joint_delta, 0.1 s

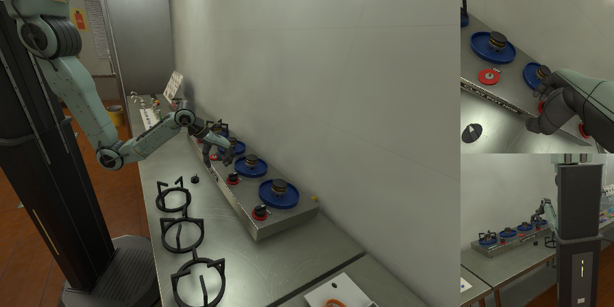R joints -4 9 120 13 -93 -18, 571 99 140, 0 -1 -100, 89 45 0, 54, tips 19 20 148, 31 92 150, 8 93 150, -13 48 79. Torso joints 720. Base. Camera 689 -643 603, -8 87 -48, 99 11 4

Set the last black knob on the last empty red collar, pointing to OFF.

R507462518560495423501t500500500i500500500m500500500r500500500 B500500500
